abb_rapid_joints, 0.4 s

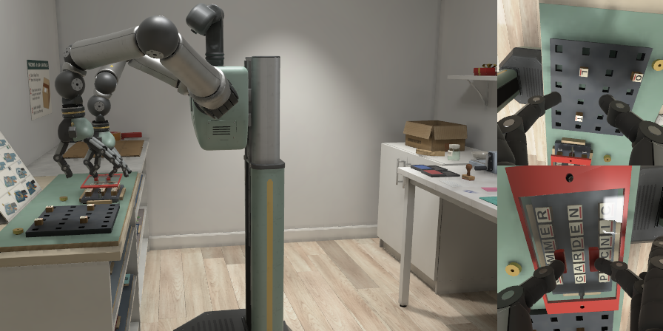R joints 119 11 -117 111 -61 19 8, 446 -20 99, -1 0 -100, -100 -1 1, 34, tips 0 -27 144, 23 86 142, 0 24 146, -23 79 144. L joints 140 54 -135 113 -80 26 -40, 458 350 180, -6 1 -100, 100 1 -6, 43, tips 0 31 145, 23 -103 129, 0 -30 146, -23 -102 129. Torso joints 657. Base. Camera 216 1772 454, -15 -97 -19, -99 16 0
T_ROB_R: MoveAbsJ [118.8,11.3,-116.9,111.5,-60.8,19.1,7.7], vmax, fine, tool0;
T_ROB_R: g_MoveTo 34.1;
T_ROB_R: Set_thumb [0.0,-27.4,144.3];
T_ROB_R: Set_index [23.0,86.3,141.8];
T_ROB_R: Set_middle [0.0,24.4,145.9];
T_ROB_R: Set_ring [-23.0,78.6,144.3];
T_ROB_L: MoveAbsJ [139.8,53.8,-135.0,113.3,-80.1,26.0,-39.7], vmax, fine, tool0;
T_ROB_L: g_MoveTo 43.5;
T_ROB_L: Set_thumb [0.0,31.4,144.9];
T_ROB_L: Set_index [23.0,-102.9,128.7];
T_ROB_L: Set_middle [0.0,-29.8,146.4];
T_ROB_L: Set_ring [-23.0,-102.4,129.0];
Set_torso [657.5];
Set_base [0.0,0.0,0.0];

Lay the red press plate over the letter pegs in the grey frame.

T_ROB_R: MoveAbsJ [118.3,11.2,-117.0,111.6,-60.7,18.4,7.9], vmax, fine, tool0;
T_ROB_R: g_MoveTo 19.7;
T_ROB_R: Set_thumb [0.0,-5.4,136.3];
T_ROB_R: Set_index [23.0,89.1,139.7];
T_ROB_R: Set_middle [0.0,-7.5,130.9];
T_ROB_R: Set_ring [-23.0,78.2,144.4];
T_ROB_L: g_MoveTo 43.9;
T_ROB_L: Set_thumb [0.0,31.2,144.8];
T_ROB_L: Set_index [23.0,-103.1,128.8];
T_ROB_L: Set_middle [0.0,-30.0,146.3];
T_ROB_L: Set_ring [-23.0,-102.5,128.9];
Set_base [0.0,-0.1,0.0];
